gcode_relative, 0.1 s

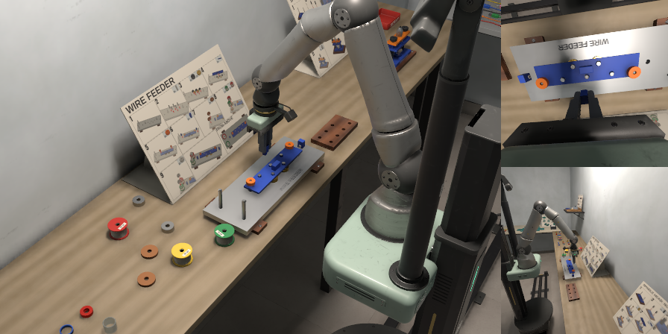R 464 -54 100, 0 0 -100, 3 100 0, 13. Base. Camera -342 1155 1201, 45 -63 -63, -82 -58 0

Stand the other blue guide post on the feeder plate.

G91 G1 X-5.7 Y22.2 Z1.6 A0.0 B0.0 C0.0 S0.0
